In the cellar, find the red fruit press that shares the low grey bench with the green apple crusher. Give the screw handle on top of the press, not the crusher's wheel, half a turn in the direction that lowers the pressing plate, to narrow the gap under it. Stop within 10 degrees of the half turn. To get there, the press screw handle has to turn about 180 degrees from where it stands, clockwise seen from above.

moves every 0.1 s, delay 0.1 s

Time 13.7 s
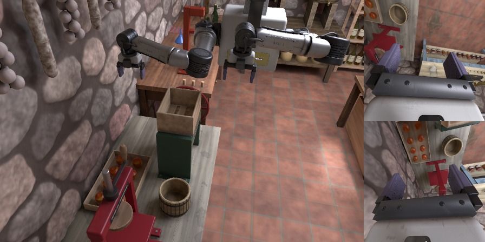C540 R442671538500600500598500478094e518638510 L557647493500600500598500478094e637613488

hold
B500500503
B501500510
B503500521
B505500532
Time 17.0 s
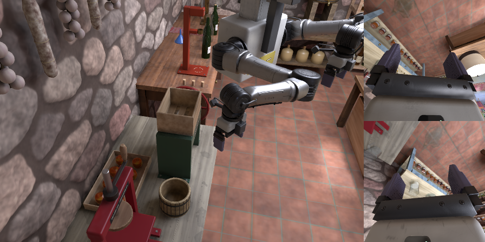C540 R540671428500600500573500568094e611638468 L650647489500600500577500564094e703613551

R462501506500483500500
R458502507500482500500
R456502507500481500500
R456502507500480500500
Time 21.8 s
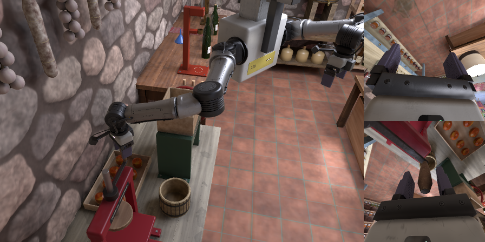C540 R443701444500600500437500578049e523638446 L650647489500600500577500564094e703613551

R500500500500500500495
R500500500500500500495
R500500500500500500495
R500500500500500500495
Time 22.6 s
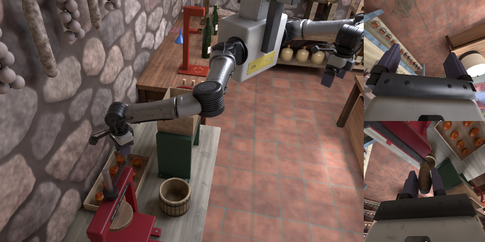C540 R443701444500600500437500578028e523638446 L650647490500600500577500564094e703613551

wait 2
R501500499500500500495
R504500499500503499500
R508500498501506498500
R513500496502510497500
R517500495502512496500
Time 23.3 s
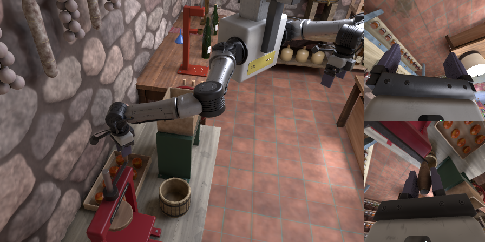C540 R444701444501600501441500580028e524638446 L650647490500600500577500564094e703613551

R520500492502515495500
R523500490502517495500e513501497
R524499488502518494500e513502497
R523499486502518494500e511499498
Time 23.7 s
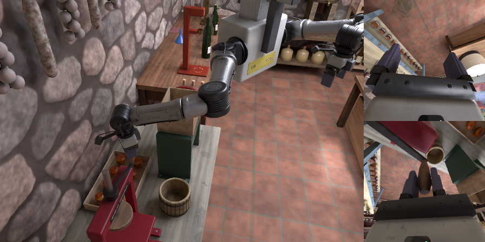C540 R452701441507600503459500591028e529638445 L650647490500600500577500564094e703613551

R522499485502518493500
R521499484501518493500
R519499483501518494500
R519499481500518493500
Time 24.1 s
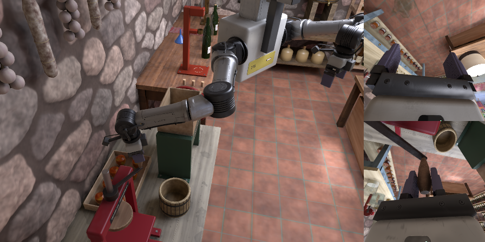C540 R460701436515599503482500598028e533637444 L650647490500600500577500564094e703613551

R517499480500517493500
R516499479499517493500
R515499477499518493500
R514499476498518493500
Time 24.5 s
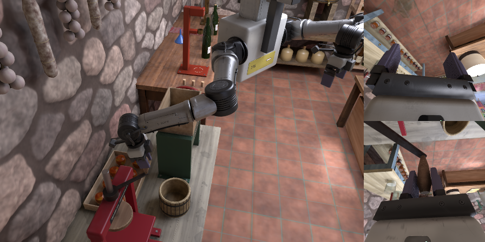C540 R467700427525597498511499599028e534635444 L650647490500600500577500564094e703613551

R512499476497518493500
R511499475497517494500
R509499474497518494500
R508499474496518494500
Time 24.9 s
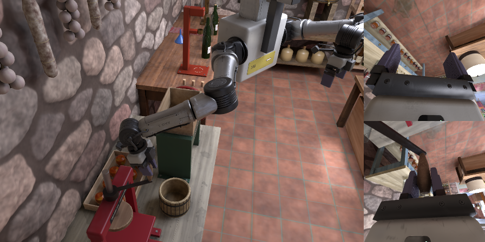C540 R472700419531594489534499594028e533633444 L650647490500600500577500564094e703613551

R506499473495518493500
R504499473495517494500
R502499473495518494500
R501499472494518495500
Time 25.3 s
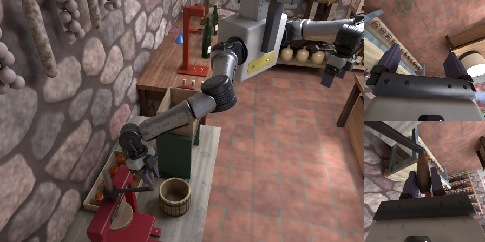C540 R474700408535590475560499580028e531632445 L650647490500600500577500564094e703613551

R499499472494518495500
R497499472493518495500
R496499472493518496500
R494499473493518496500
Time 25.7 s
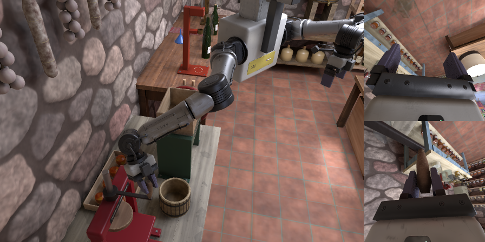C540 R473700397532586460579499561028e528631445 L650647490500600500577500564094e703613551

R492499473492517497500
R491498474492517497500
R489499475492518498500
R487499475492518498500
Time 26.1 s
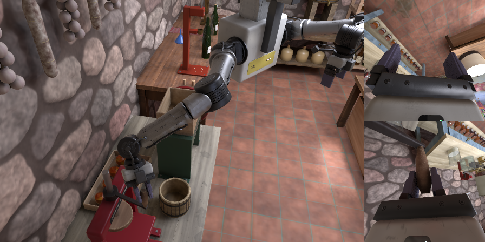C540 R470700389526581447591499542028e526631446 L650647490500600500577500564094e703613551

R486498476492518499500
R485498477492518499500
R483498478491518500500
R481498479491518500500
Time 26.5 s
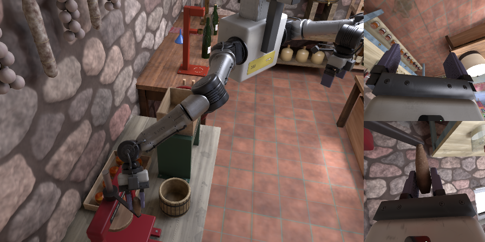C540 R464699380512574434598499518028e524633446 L650647490500600500577500564094e703613551

R480498481492518501500
R479499482492518501500
R479498483491518502500
R478498485491517503500
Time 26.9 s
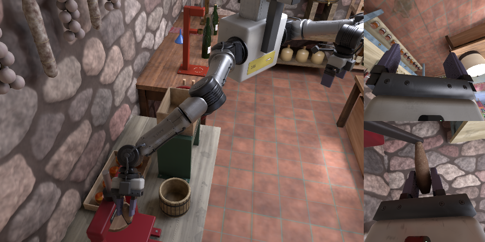C540 R456699373494567426600499491028e522635447 L650647490500600500577500564094e703613551

R477498486492517503500
R475499488493518503500
R475499490492518504500
R475499491492517505500
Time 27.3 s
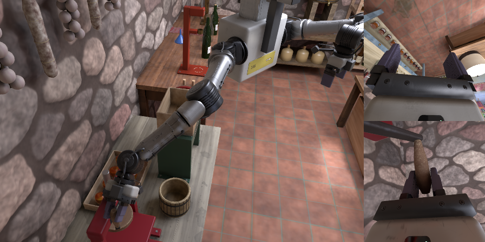C540 R445699368470557423593499463028e519639447 L650647490500600500577500564094e703613551

R474499493493517505500
R474499495494518505500
R474499496494517506500
R475499498494516506500
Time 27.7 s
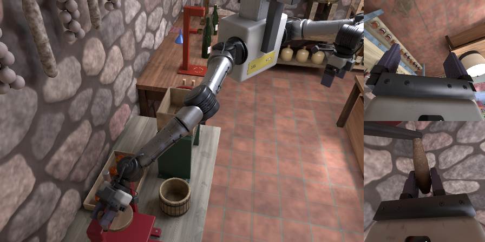C540 R435698367448547429581499441028e517645448 L650647490500600500577500564094e703613551

R478499499495514505500
R481499499496512505500
R485500499497509504500
R489500499498506503500
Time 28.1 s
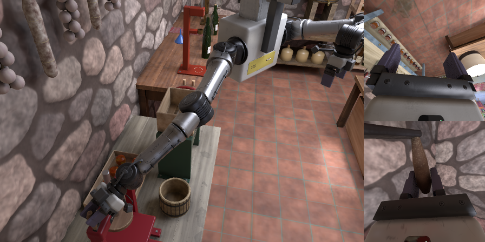C540 R426698367430538439566499425028e513653450 L650647490500600500577500564094e703613551

R494500498499503502500
hold
hold
hold
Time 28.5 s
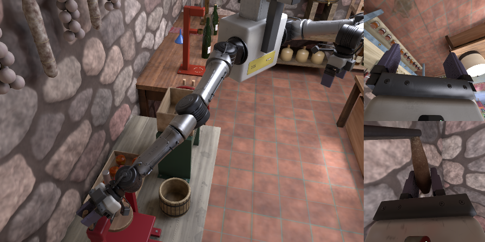C540 R423698368425535443561499420028e510656451 L650647490500600500577500564094e703613551

R499500496500499501515
hold
hold
hold
R500500496
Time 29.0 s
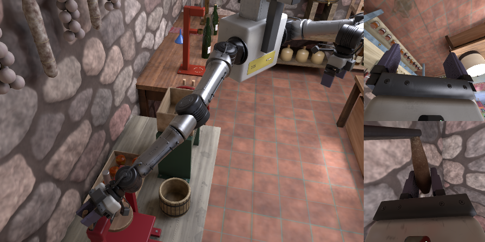C540 R423698368425534443561500420030e510656451 L650647490500600500577500564094e703613551

hold
R499501502501500500500
hold
R501497501500500500540
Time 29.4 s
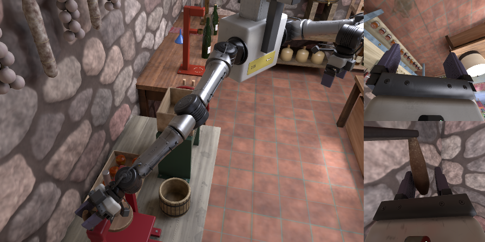C540 R423698367426535443561500421043e509656452 L650647490500600500577500564094e703613551

R505491503500500500540
R510484507500500500540
R515477511500500500534e543485483
R520473516e550488483
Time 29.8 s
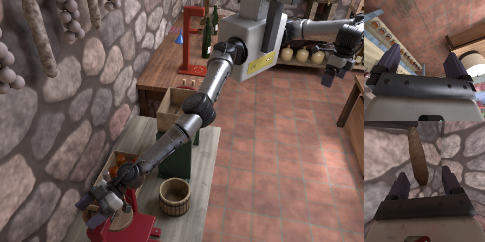C540 R426693369426535442561500421074e516653449 L650647489500600500577500564094e703613551

R526470520e558490487
R529470522e555491490
R527475520e547490495
R522482517
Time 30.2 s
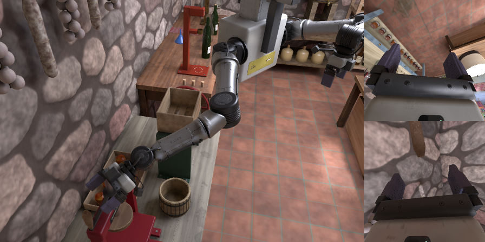C540 R436681377426535442561500421094e538648443 L650647489500600500577500564094e703613551

R517488513
R511494509
R504497505
hold
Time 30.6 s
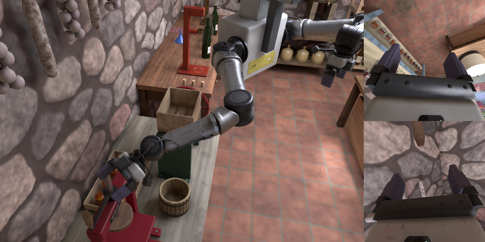C540 R442676382426535443561500421094e549645443 L650647490500600500577500564094e703613551

hold
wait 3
R500501500
hold
hold
